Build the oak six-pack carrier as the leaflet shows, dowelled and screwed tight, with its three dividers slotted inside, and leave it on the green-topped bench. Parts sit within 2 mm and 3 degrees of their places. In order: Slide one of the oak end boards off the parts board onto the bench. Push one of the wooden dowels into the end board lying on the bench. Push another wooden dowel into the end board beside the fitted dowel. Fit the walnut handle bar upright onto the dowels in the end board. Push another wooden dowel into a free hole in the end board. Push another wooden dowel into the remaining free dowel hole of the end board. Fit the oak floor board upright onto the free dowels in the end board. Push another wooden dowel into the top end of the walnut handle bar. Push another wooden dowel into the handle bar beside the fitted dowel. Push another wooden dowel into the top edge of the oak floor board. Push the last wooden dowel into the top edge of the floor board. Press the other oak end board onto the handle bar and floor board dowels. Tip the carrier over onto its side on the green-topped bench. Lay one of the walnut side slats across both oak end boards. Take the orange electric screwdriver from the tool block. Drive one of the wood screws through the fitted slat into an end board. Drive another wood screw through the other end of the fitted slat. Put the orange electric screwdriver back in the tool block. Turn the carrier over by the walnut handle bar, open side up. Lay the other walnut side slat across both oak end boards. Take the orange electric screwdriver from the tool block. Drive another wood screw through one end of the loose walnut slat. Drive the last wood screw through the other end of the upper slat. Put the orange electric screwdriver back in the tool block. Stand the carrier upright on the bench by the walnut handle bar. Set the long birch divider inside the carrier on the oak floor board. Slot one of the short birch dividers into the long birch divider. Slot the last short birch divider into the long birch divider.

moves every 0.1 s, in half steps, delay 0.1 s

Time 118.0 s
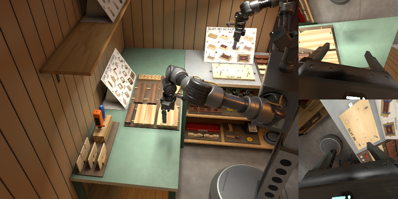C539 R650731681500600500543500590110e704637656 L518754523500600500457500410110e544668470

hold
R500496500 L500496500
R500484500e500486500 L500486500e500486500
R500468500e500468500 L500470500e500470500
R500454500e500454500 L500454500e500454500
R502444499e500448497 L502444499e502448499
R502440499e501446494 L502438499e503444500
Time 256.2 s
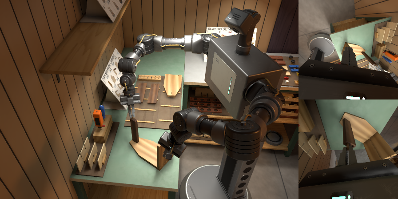C539 R466752520506593463599500514006e487680601 L509734437474595516420469552000e564645382

R503504500
hold
R504502502
R506502501
R509504499
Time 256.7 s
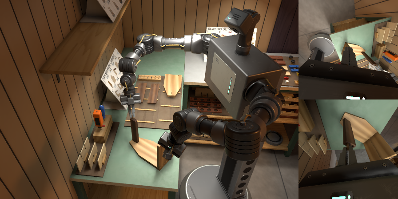C539 R466752520505593462599500514006e487680601 L509735437474595516420469552000e564645382

R510504500
R512504499
R509502496
R508502494
R507502493
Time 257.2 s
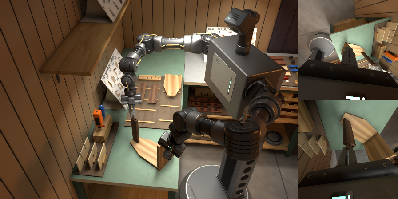C539 R467752520505593463599500514006e487680602 L509735437474595516420469552000e564645382

R504502495500500500500
hold
R502504496499502498500
R502502499
R500502500
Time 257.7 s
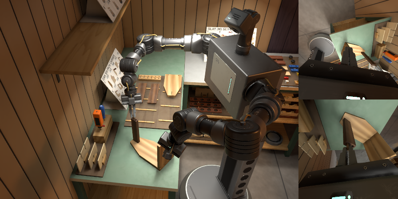C539 R467752520505593463599500513006e487680601 L509734437474595516420469552000e564645382

hold
R500504500
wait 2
R500502497
R501504494
hold
R500504493
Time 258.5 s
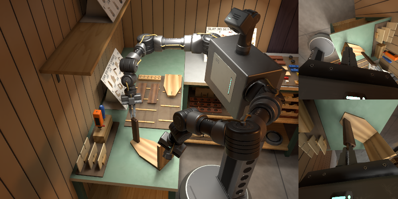C539 R467752520505593463599500513006e487680601 L509735437474595516420469552000e564645382

R500502490
hold
R500502490
R499502491
R500504493
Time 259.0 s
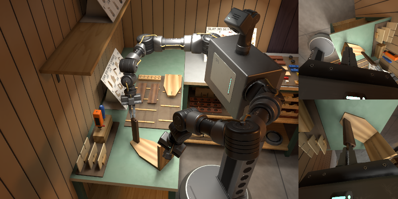C539 R467752519505593463599500513006e487680600 L509735437474595516420469552000e564645382

R500502497
hold
R499502498
R496504498
R496502501
R496502501
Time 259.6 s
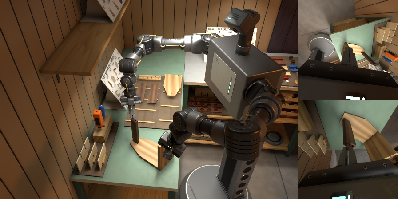C539 R467752519506593463599499513006e487680600 L509734437474595516420469552000e564645382

R493502500
R490504502
R489504505
R493504507
R494502509
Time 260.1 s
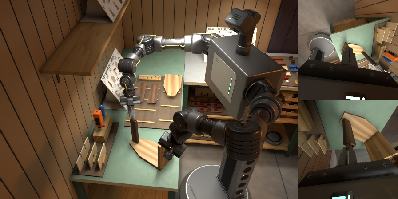C539 R466752519506592462599499513006e487680600 L509734436474595516420469551000e564645382

R495504511
R494504512
R495504511
R498504511
R499504506
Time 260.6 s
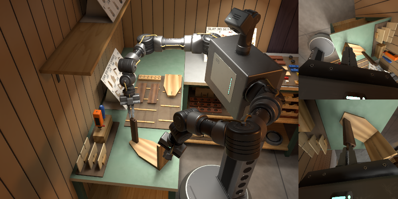C539 R465752520505592462599500513006e487680601 L509735436474595516420469551000e564645382

R501504502
hold
hold
hold
R511502505
R515504507
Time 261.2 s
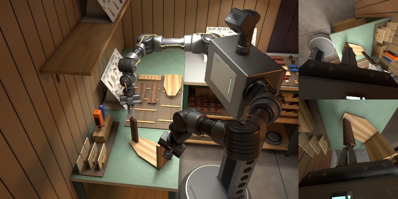C539 R465752520505592462599500513006e487680601 L509735437474595516420469552000e564645382

R515504504
R512504499
R511502495
R511502492
R509504491
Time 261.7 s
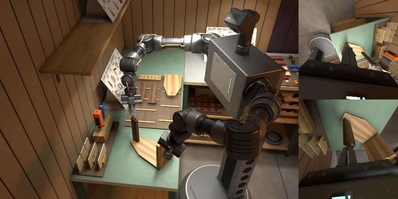C539 R467752521505593462599500512006e487680602 L509735437474595516420469552000e564645382

R504504492
R501504492
R501502492
R501502494
R500502497
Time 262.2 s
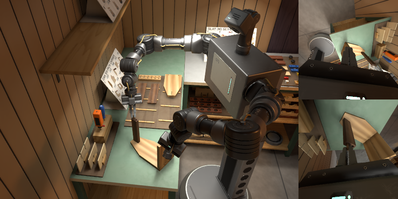C539 R468752520505593463599500513006e487680601 L509734437474595516420469552000e564645382

hold
R500504500
R500502500
R498502501
R496504505
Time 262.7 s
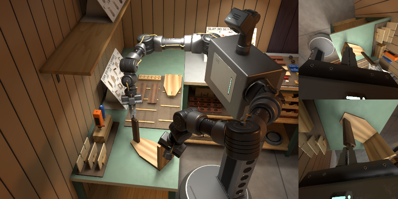C539 R468752520505593462599500513006e487680601 L509734437474595516420469552000e564645382

R492504510
hold
R496502508
R497504507
hold
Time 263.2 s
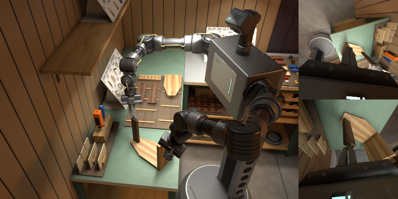C539 R467752520505592462599500513006e487681602 L509735436474595516420469551000e564645382

R496504508
hold
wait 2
R496506508
R496510508
R497514507
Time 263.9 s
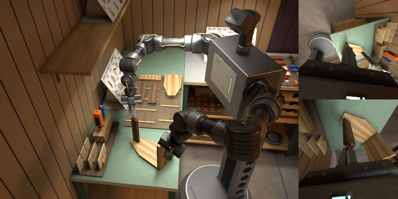C539 R467752520506592462599499513006e487681602 L509735436474595516420469551000e564645382

R497516507503500500510
R496512508503500500508
R496506508
hold
R498494501
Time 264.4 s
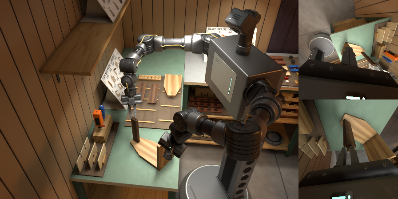C539 R467753521505593463599500513014e487681602 L509735437474595516420469552000e564645382

R502488496
R504478495501498502500
R503474493
R501476494503498500500
R500486497
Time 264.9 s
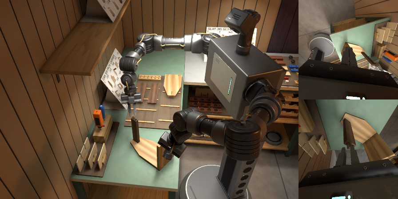C539 R467749520505593463599500514014e487678601 L509734436474595516420469552000e564645382

R500494500
hold
R500500500500500500486
R500500500
hold
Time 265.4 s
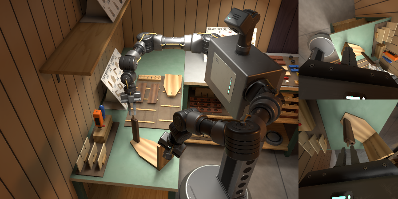C539 R467748520505593464599500514007e487678601 L509735437474595516420469552000e564645382

hold
hold
R500510500
R500520500
R500526500
R501530502
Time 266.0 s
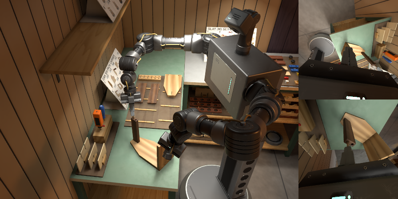C539 R467749520505593464599500514000e487679601 L509734437474595516420469552000e564645382

R501540502500500500500
R500544500
R501548502
R501550502
R501548502
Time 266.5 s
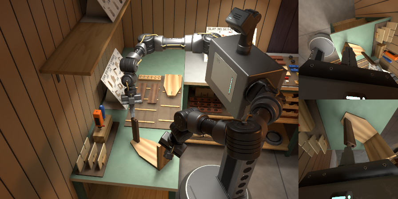C539 R467752520504593462599502514000e487681601 L510734437474595516420469552000e564645382

hold
hold
R501530502
R501518502
R501506502
